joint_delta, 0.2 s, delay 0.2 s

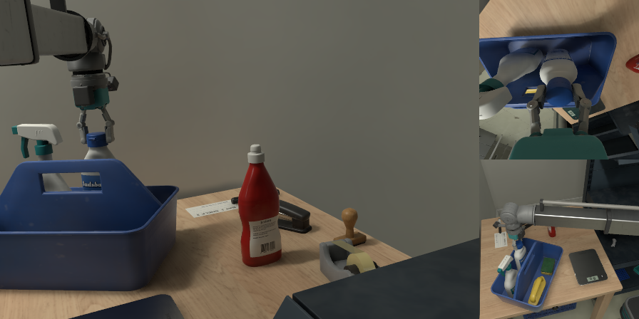R joints -71 254 254 0 -90 12, 380 933 239, 1 0 -100, 85 -52 0, 39. Torso joints 715. Camera 282 -23 400, 38 90 -24, 91 -40 -7

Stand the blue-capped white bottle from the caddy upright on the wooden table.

R500500500500500500490 T548
